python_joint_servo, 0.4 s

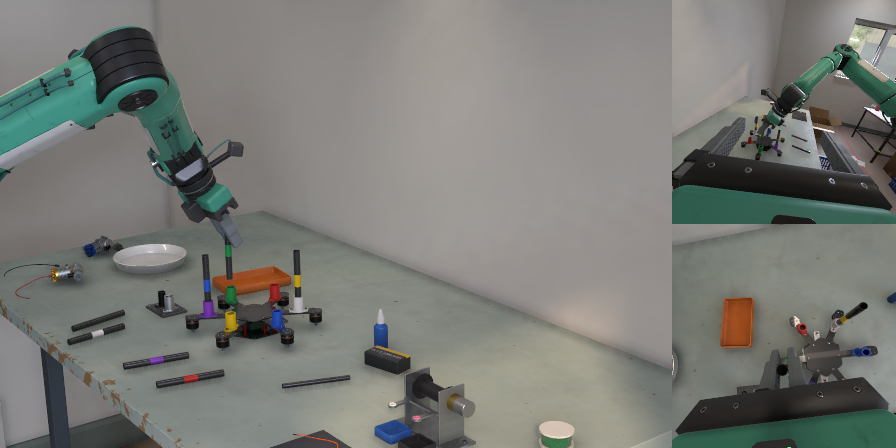R joints -52 139 38 111 -103 46 75, 645 -269 150, 49 -2 -87, -4 -100 0, 11. L joints 51 28 -29 108 -74 58 -32, 565 18 351, 4 -100 -7, -100 -4 1, 110. Torso joints 579. Camera -431 -1907 731, 60 75 -28, 77 -63 -3
right.servo_j([-0.909, 2.420, 0.669, 1.941, -1.806, 0.806, 1.301])
right.gripper.move(0.011)
left.servo_j([0.883, 0.480, -0.513, 1.891, -1.284, 1.016, -0.553])
left.gripper.move(0.110)
torso.move(0.579)

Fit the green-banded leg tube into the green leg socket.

right.servo_j([-0.925, 2.418, 0.664, 1.941, -1.833, 0.792, 1.320])
right.gripper.move(0.000)
